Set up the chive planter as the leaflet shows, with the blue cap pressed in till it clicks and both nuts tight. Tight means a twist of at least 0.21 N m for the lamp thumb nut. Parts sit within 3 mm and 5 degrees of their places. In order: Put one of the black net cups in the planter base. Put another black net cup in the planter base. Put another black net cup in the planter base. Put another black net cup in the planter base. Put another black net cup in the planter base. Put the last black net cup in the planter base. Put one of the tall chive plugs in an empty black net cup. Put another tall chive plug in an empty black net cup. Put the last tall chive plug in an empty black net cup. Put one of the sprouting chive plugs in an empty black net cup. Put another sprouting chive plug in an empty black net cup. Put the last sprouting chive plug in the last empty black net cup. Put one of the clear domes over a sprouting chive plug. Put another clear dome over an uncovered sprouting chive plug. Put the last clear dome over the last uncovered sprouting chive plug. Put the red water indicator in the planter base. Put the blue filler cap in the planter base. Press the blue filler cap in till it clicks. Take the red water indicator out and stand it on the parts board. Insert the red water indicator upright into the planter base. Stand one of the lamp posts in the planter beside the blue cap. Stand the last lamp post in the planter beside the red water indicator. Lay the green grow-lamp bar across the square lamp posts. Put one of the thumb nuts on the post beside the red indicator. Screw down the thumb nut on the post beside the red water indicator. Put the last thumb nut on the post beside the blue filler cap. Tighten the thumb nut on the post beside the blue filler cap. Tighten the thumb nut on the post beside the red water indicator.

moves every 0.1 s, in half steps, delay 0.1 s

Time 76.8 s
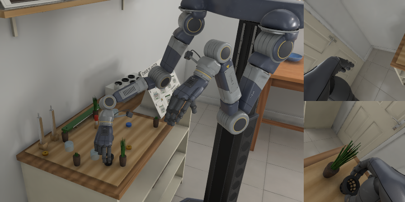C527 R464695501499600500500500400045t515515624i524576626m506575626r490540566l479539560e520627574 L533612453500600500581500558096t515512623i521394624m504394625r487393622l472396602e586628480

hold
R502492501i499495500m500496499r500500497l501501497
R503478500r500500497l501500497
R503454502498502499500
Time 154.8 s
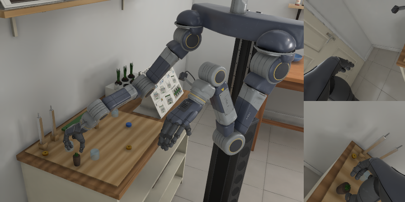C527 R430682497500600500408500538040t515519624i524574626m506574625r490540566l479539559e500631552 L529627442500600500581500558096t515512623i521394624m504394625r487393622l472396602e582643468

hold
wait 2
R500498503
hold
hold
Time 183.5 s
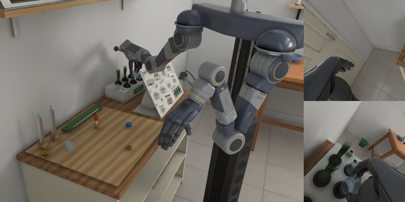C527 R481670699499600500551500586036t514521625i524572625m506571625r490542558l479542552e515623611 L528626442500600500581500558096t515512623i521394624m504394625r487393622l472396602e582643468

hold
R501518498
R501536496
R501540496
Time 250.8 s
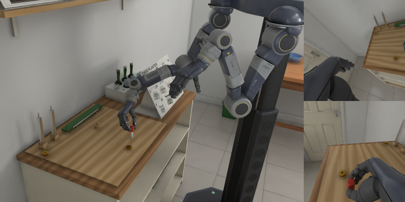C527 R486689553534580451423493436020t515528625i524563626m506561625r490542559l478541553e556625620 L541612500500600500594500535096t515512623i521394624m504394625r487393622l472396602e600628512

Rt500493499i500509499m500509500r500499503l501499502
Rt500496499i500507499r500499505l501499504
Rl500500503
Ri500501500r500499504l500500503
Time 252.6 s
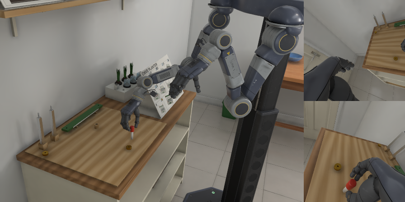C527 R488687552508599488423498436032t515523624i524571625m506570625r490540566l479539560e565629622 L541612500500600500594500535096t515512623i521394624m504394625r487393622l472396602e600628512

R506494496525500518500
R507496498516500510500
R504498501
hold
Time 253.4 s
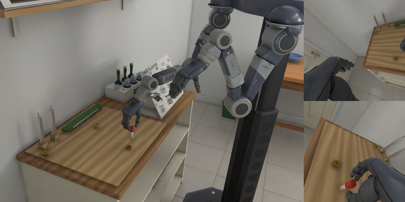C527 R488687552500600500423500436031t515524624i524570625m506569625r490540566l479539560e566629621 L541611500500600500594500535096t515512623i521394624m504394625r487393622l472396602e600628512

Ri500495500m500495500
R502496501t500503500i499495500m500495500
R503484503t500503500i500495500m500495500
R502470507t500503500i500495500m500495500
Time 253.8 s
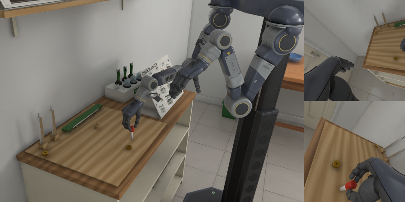C527 R488686552500600500423500436020t515528624i524563625m506563625r490540566l479539560e566629621 L541612500500600500594500535096t515512623i521394624m504394625r487393622l472396602e600628512

R494456521500502500500t500503500i500495500m500495500
R482450538t500503500i500495500m500495500
R469454561500504500500t500503500i500494500m500495500
R458458580500504500500t500504500i500494500m500495500
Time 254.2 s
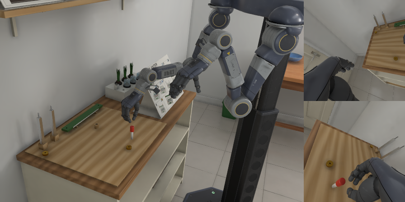C527 R484676560500600500422500438010t516532624i524557626m506556625r490540566l479539560e566629623 L541611500500600500594500535096t515512623i521394624m504394625r487393622l472396602e600628512

R454466592500504500500t499504500i500494500m500495500e485490529
R454472596500504500500t499504501i500495500m500496500e482488532
R458478597500504500500t500504501m500497500e485488529
R462480599500504500500t500505500e486488527
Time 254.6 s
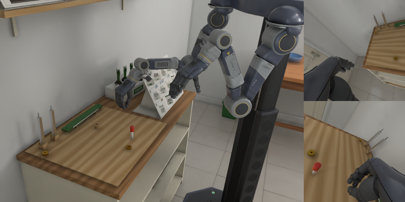C527 R473670581500600499420499440000t515536625i524551626m506551626r490540566l479539560e564627629 L541611500500600500594500535096t515512623i521394624m504394625r487393622l472396602e600628512

R466484598502504501500t500507500e485486529
R469484602502504501500t500505498i499498499m500498499
R475486604500504500500t501506498i499497499r500500498l500500498
R481488604500506500500t500503498i499499499r500500497
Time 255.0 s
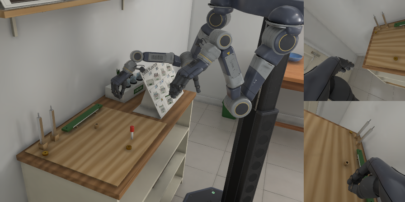C527 R466666604500600500418499443000t515541624i524550626m507550625r490540565l479539559e561624636 L541611500500600500594500535096t515512623i521394624m504394625r487393622l472396602e600628512

R487492606t500504499i499498499l500500498
R491492607500504500500r500501498l500501498
R497494607500504500500r500501498
R501494607502504501500l500501498
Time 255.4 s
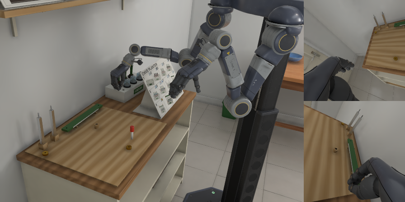C527 R463665628500600499416499445000t515541624i523550625m507550625r490541562l478540556e560621642 L541611500500600500594500535096t515512623i521394624m504394625r487393622l472396602e600628512

R508496607502504501500e498482535
R510498606500506500500r500500499e497480537
R513500605
R516502602500504500500
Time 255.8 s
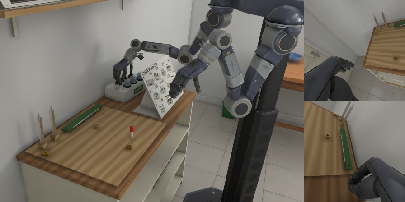C527 R465665652500600499414499448000t515541624i523550625m507550625r490541561l478540555e560617649 L541611500500600500594500535096t515512623i521394624m504394625r487393622l472396602e600628512

R514508588
R512512566502504501500
R508506535
R505500510
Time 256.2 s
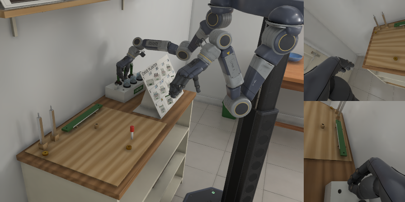C527 R467667667500600500413499450000t515541624i523550625m507550625r490541561l478540555e559614653 L541611500500600500594500535096t515512623i521394624m504394625r487393622l472396602e600628512

hold
hold
hold
hold
R503498497
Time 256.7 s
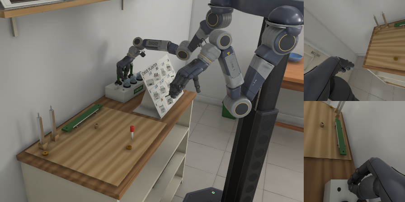C527 R467667667499600500413500450000t515541624i523550625m507550625r490541561l478540555e559614653 L541611500500600500594500535096t515512623i521394624m504394625r487393622l472396602e600628512

hold
hold
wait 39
R497496461i500499500
R492496423t500498500i501504501m500504500r500500501l501500501
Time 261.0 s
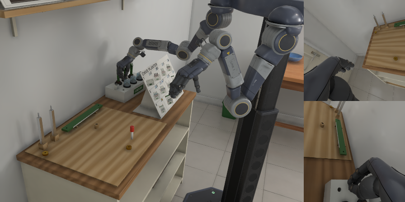C527 R466667664499600500413499450000t515541624i523550625m507550625r490541561l478540555e559615652 L541611501500600500594500535096t515512623i521394624m504394625r487393622l472396602e600628512

R491498403t500489500i501512500m501513500r500499503l501499503
R491498397t500484500i502516500m501518501r500498503l500499504
R492498393t500486500i500515500m499514500r500499503l500499503e503516474
R496498394i499509500r500500502
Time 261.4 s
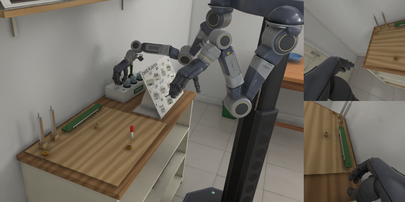C527 R464667642500600500413500450024t515527624i525565626m507567626r490539564l478539559e561620645 L541612500500600500594500535096t515512623i521394624m504394625r487393622l472396602e600628512

R500498396
R502498394m500501500r500501501
R507498394
R511498393
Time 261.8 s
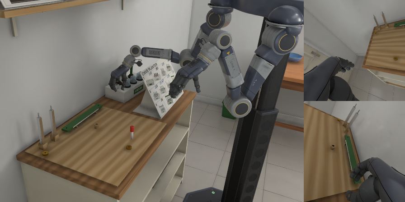C527 R463667618500600500413500450030t515524624i524569626m506569625r490540566l479539559e562624638 L541611500500600500594500535096t515512623i521394624m504394625r487393622l472396602e600628512

R518498394
R523498396
R529500398e504508478
R533502399
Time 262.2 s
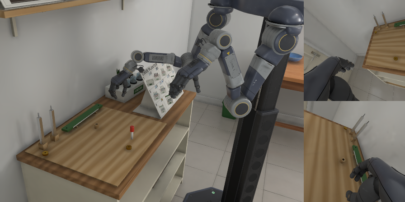C527 R468667595500600500413500450030t515524624i524569626m506569625r490540566l479539559e563626632 L541611500500600500594500535096t515512623i521394624m504394625r487393622l472396602e600628512

R538504403
R542506403
R544508403
R547512406
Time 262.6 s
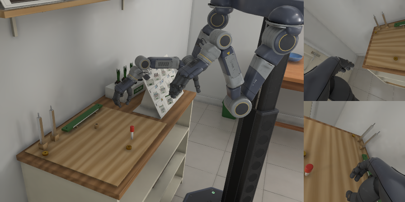C527 R476669573499600500413500450030t515524624i524569626m506569625r490540566l479539559e566628626 L541611500500600500594500535096t515512623i521394624m504394625r487393622l472396602e600628512

R551518408498502499500
R549522413
R540530432500500500500
R529534451
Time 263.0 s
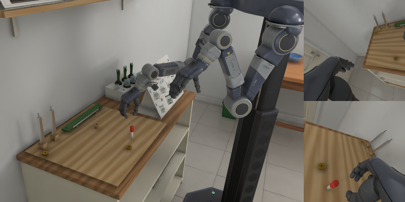C527 R486674555500600500413500451030t515524624i524569626m506569625r490540566l479539559e567630620 L541611500500600500594500535096t515512623i521394624m504394625r487393622l472396602e600628512

R516522474
hold
hold
hold
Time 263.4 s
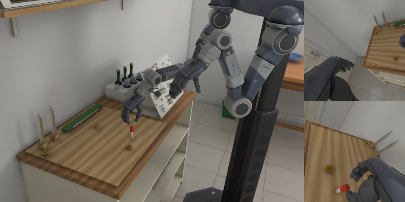C527 R488677551500600500413500451030t515524624i524569626m506569625r490540566l479539559e567630619 L541612500500600500594500535096t515512623i521394624m504394625r487393622l472396602e600628512

hold
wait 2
R501500503
hold
hold
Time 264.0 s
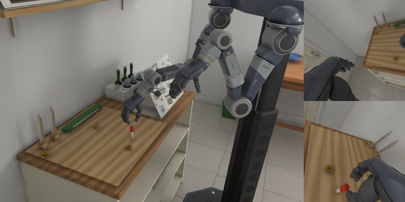C527 R488677552500600500413500451030t515524624i524569626m506569625r490540566l479539559e567630619 L541612500500600500594500535096t515512623i521394624m504394625r487393622l472396602e600628512

hold
R504518501
R504538501
R502542501e495498502
R502534501
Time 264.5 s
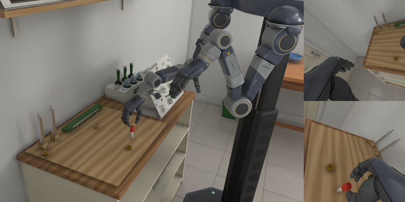C527 R488683552500600500413500451030t515524624i524569626m506569625r490540566l479539559e567630619 L541611500500600500594500535096t515512623i521394624m504394625r487393622l472396602e600628512

R501518503
hold
hold
hold
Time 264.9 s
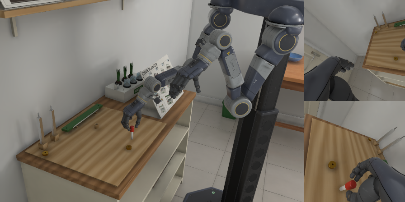C527 R488686552500600500413500451030t515524624i524569626m506569625r490540566l479539559e567630619 L541611500500600500594500535096t515512623i521394624m504394625r487393622l472396602e600628512

Rt500506500i500494500m500495500
hold
Ri500494500m500495500
Rt500505500i500494500m500495500
Rt500504500i500494500m500495500
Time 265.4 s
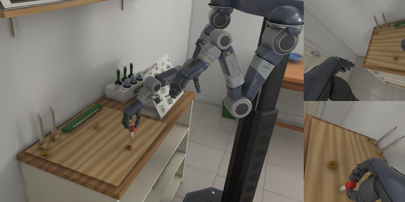C527 R488686552500600500413500451019t515530624i524563626m506564625r490540566l479539559e567630620 L541612500500600500594500535096t515512623i521394624m504394625r487393622l472396602e600628512

Rt500499500i500498500m500495500
Rt500503499i500497499m500499499
Rt501508498i499496499m500498499r500500499l500500499
Rt501510498i499496499m500499499r500500497l501500497
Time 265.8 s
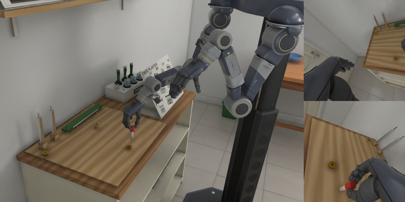C527 R488686552500600500413500451016t515530625i524560626m506561625r490540566l479539559e567630620 L541611500500600500594500535096t515512623i521394624m504394625r487393622l472396602e600628512

Rm500498499
R503492499i499495498m500497499r500500497
R503480499r500500497l500500498
R497464509l500500498
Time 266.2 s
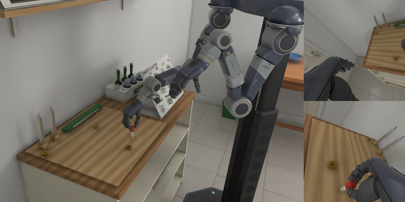C527 R488685552500600500413500451014t515531625i524560626m506561625r490540562l479539556e567630620 L541612500500600500594500535096t515512623i521394624m504394625r487393622l472396602e600628512

R488452527r500500497l500501498
R476452549r500501498l500501498
R462456574
R455462588r499501499l500501499
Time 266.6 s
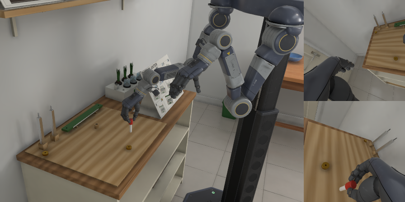C527 R484676560500600500413500451014t515531625i524560626m506561625r490541559l479540554e567630623 L541612500500600500594500535096t515512623i521394624m504394625r487393622l472396602e600628512

R453468594
R456474597r500501499l500501499e482488532
R460480598
R464482600
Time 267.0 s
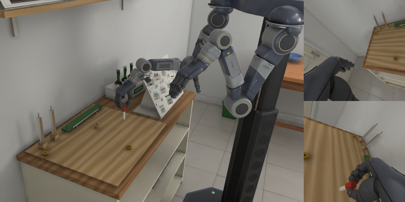C527 R473670581500600500413500451014t515531625i524560626m506561625r490542558l478541553e565627629 L541612500500600500594500535096t515512623i521394624m504394625r487393622l472396602e600628512

R467484601
R473486603
R479488605
R482490606
